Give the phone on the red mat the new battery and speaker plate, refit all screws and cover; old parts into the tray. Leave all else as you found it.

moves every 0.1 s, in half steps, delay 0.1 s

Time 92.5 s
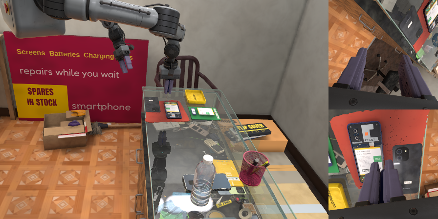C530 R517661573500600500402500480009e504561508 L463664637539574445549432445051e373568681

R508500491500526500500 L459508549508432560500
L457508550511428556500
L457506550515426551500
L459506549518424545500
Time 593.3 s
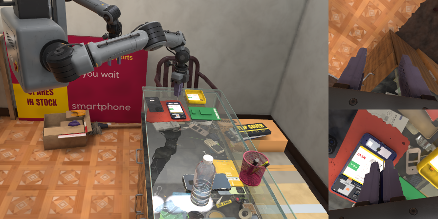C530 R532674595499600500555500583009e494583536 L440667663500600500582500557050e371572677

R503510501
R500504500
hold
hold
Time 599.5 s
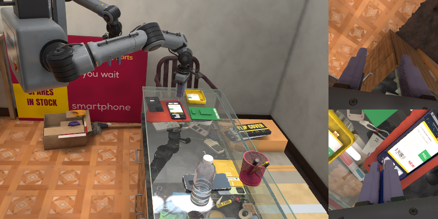C530 R535676597499600500463500407009e493584538 L440667663500600499582500557050e371572677

R501500502500382500500e500502500
R498500504500384500500e500502500
R497502502500384500500e500502500
R498500501500382500500e501500497
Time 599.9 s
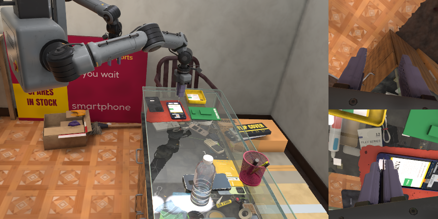C530 R536676598500600500548500412009e493585539 L440667663500600499582500557050e371572677

R498500501500382500500e501498497
R498500501500384500500e501498497
R497502499500382500500e501498497
R497502499500382500500e501498497
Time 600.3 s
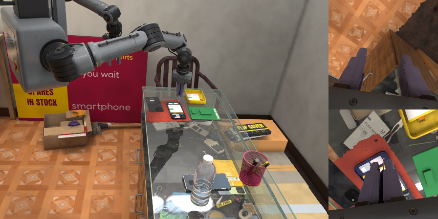C530 R535676598500600500600500494009e493585539 L440667663500600499582500557050e371572677

R497502499500384500500e502502496
R497502499500386500500
R499502498500418500500
R500502500500466500500
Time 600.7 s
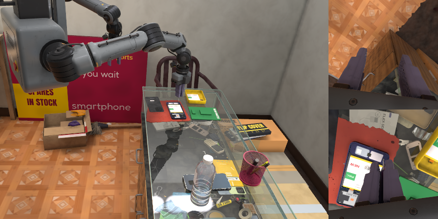C530 R534677598500600500567500574009e493584538 L440667663500600499582500557050e371572677

R500504500
R499506498
R500506500500516500500
R500504500500538500500
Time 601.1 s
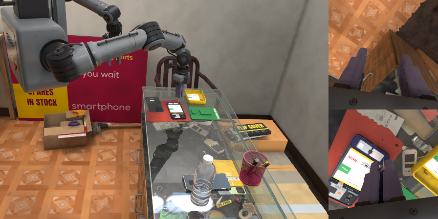C530 R534678598500600500555500584009e493583538 L440667663500600499582500557050e371572677

R500504500500562500500
R500504500501582502500
R502504499501598502500
R502504499500610500500
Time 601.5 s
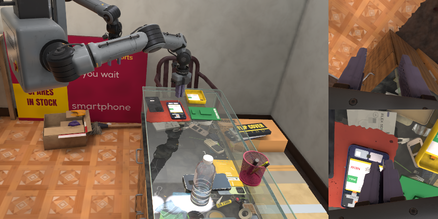C530 R535678598500600500585500553009e494586538 L440667663500600499582500557050e371572677

R502504499500618500500
R502504499500620500500
R502504499498618501500e501514502
R502504499500618500500e499504503
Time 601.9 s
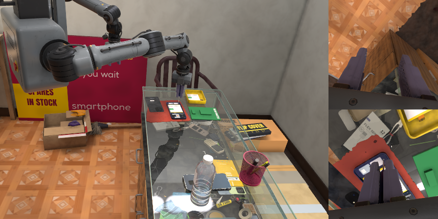C530 R535678598500600500595500469009e495592538 L440667663500600499582500557050e371572677

R501504497500620500500e500500500
R501504497500620500500
R500504496500618500500e502504499
R500504496500618500500e500498500
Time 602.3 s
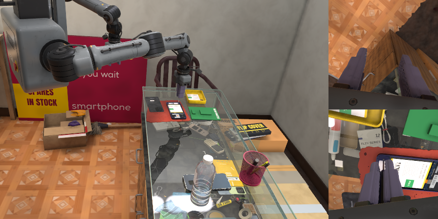C530 R536678598500600500535500406009e495593538 L440667663500600499582500557050e371572677

R498504497500620500500e503502494
R498504497500620500500e502504496
R498504497500618500500e502504496
R496504498500614500500e502502496
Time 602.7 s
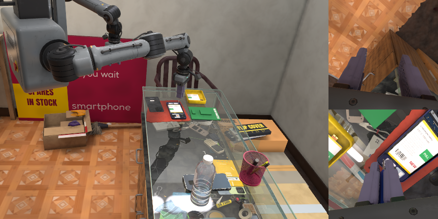C530 R536678597500600500449500414009e495592537 L440667663500600499582500557050e371572677

R496504498500612500500e502502496
R496504498501614502500e500498500
R496504498501614502500e500498500
R496504500498614501500e500504500
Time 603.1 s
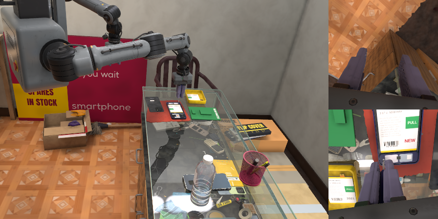C530 R535678597500600500401500483009e496592536 L440667663500600499582500557050e371572677

R496504500498614501500e499504503
R496504500500616500500e500498500
R497504502500612500500e500500500
R497504502500604500500e499502503
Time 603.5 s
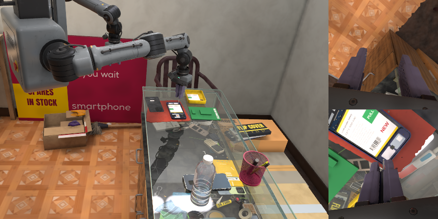C530 R535678597500600500424500565009e496592536 L440667663500600499582500557050e371572677

R497504502500578500500e498496504
R498504501500538500500
hold
hold
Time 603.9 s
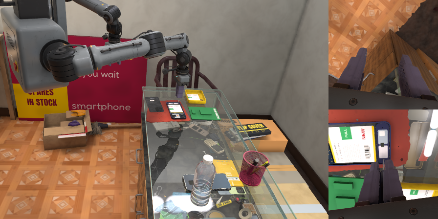C530 R534678597500600500469500595009e495591536 L440667663500600499582500557050e371572677

hold
hold
R498498501
R500492500501494502500
